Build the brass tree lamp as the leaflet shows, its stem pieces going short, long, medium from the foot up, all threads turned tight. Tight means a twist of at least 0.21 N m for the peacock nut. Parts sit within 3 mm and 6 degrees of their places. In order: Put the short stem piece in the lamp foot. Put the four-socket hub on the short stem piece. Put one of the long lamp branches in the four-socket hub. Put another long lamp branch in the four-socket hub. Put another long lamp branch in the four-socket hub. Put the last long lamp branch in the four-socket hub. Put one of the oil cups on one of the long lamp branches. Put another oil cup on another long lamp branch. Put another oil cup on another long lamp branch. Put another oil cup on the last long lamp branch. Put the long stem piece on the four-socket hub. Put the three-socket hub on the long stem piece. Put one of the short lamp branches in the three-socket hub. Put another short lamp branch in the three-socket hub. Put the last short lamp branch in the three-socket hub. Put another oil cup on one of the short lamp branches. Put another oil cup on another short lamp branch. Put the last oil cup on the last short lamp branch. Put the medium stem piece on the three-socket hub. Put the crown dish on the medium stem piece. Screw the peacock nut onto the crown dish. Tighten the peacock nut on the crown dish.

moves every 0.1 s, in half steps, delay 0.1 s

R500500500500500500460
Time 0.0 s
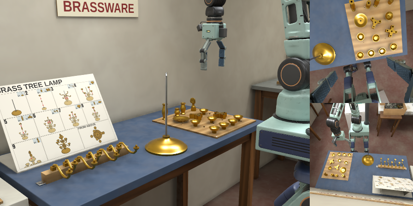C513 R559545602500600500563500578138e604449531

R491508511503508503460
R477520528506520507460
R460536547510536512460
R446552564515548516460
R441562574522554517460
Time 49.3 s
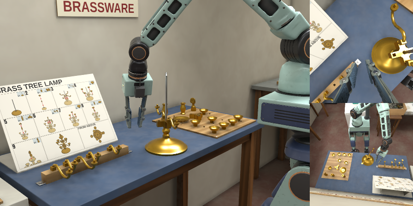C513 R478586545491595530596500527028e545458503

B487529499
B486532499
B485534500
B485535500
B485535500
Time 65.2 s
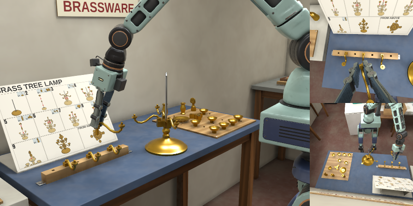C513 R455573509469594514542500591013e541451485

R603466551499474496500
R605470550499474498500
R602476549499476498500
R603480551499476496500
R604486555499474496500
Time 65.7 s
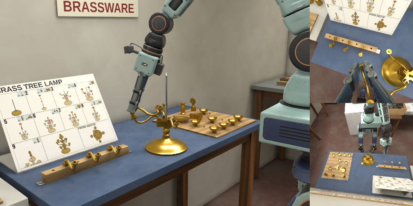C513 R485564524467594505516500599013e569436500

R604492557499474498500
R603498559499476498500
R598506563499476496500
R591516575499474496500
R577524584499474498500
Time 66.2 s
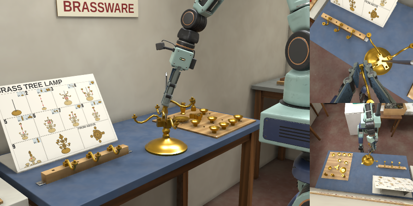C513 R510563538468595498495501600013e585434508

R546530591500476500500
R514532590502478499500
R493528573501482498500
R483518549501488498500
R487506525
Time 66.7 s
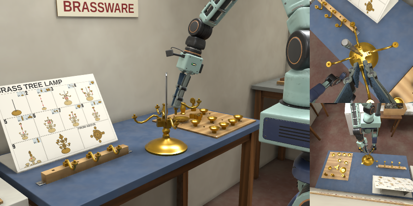C513 R517571560470595490475502597013e590444529

hold
hold
R502500499
hold
R499504498
R498506494502500499500
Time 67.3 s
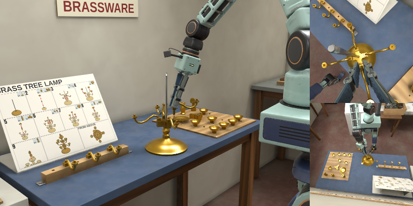C513 R516571561470595491474501597013e590445529

R498508492
R498508492
R500508494
R500508494
R498510494
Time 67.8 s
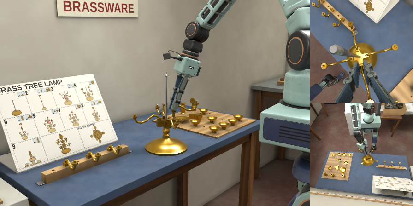C513 R516574560470595492474500597013e589445529

R499510496502502499500
R500508500
R500506500
R500508500
R500510500
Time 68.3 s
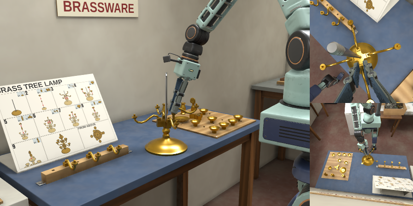C513 R516576559470595493475499597013e588446530

R501510502
R501510502
R502510499
R502510499
R502510499
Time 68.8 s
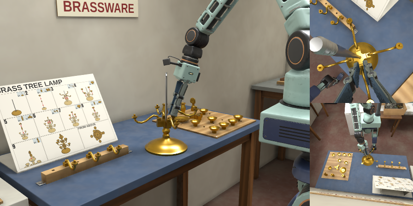C513 R515579559470595493475499597013e587447531

R500510500
hold
hold
hold
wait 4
R500500500500500500540
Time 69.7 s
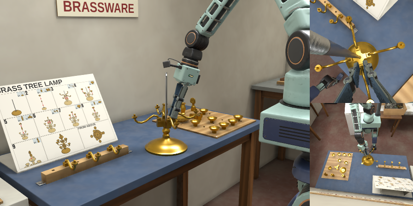C513 R516581559470595493475499597013e586448532

R500500500500500500540
R500500500500500500540
R500500500500500500539
hold
hold
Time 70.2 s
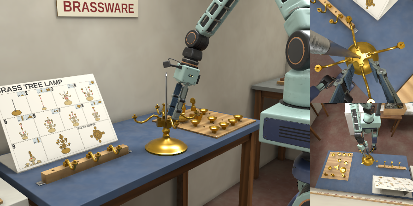C513 R516581559470595493475499597054e586448532

hold
hold
R502492499
R509470502
R519452509
R534452523501504496500
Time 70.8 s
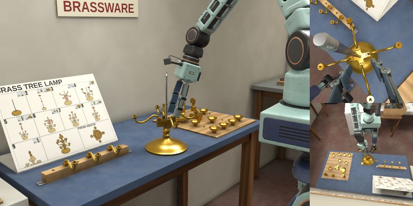C513 R517576559470595493475499597060e588446531

R545464541500508494500
R559474560502512491500
R571486569501514489500
R577502571500516487500
R579520570502516487500
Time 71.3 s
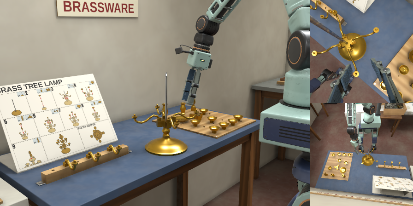C513 R532569573476597496485500599060e594442526

R580540564502518487500
R575556555502518485500
R566570547501520483500
R560578541499520484500
R553580538499520484500
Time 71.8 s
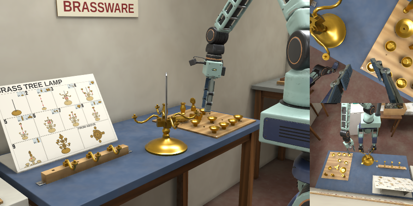C513 R553583588489599499502501600060e593449534

R543570533500518485500
R528552525501514489500
R518530518502508493500
R509512508501504496500
hold
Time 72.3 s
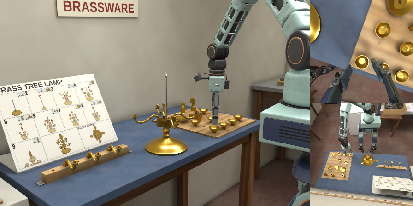C513 R562597595499600499514501599060e588459544

hold
hold
R499518502502500499500
R499536502
R499540502
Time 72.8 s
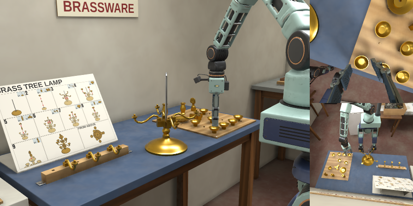C513 R562601595500600499515500599060e586462545

R499532502
R500518500
hold
hold
hold
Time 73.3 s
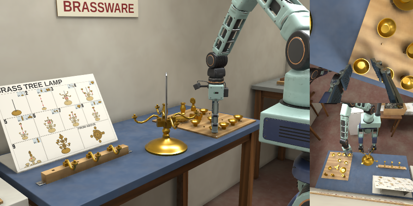C513 R562606595500600500515500599060e585465547

R500500500500500500474
hold
hold
hold
hold
hold
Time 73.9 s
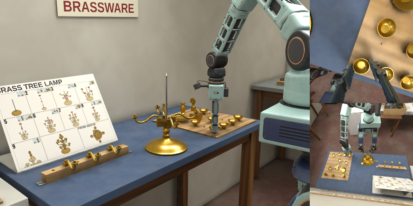C513 R562606595500600500515500599046e585465547

R500498500
R500490500
R498480501
R489472499
R479468498
